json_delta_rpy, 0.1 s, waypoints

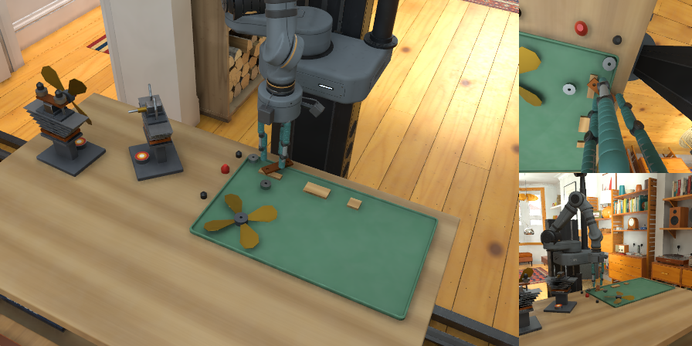R 303 47 44, -1 0 -100, -56 -83 1, 43. Base. Camera 1233 449 899, -67 -32 -67, -45 89 3

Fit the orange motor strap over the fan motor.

{"arm": {"position": {"x": 0.0, "y": 0.0, "z": -2.0}}, "base": {"forward": 0.0, "left": -0.1, "turn_left": 0.0}}
